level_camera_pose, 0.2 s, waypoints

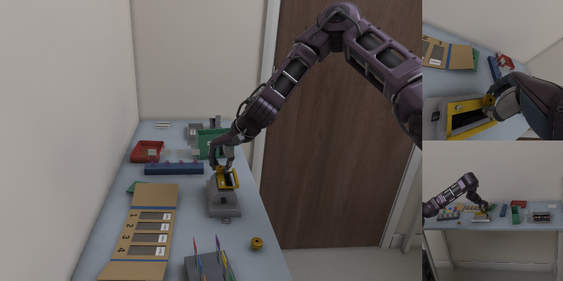R 37 387 689, 0 100 -1, -78 1 63, 18, tips 13 24 104, 20 56 105, 5 53 105, -8 33 49, -18 33 44. Base. Camera 476, 1 41 91, 100 -3 0
R509597422500600499422501563018t500500500i500500500m500500500r500500500l500500500 B500500500

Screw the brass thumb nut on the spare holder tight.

R509597422500600500470500595023t499497500i500504500m500504500l500501500 B500500499
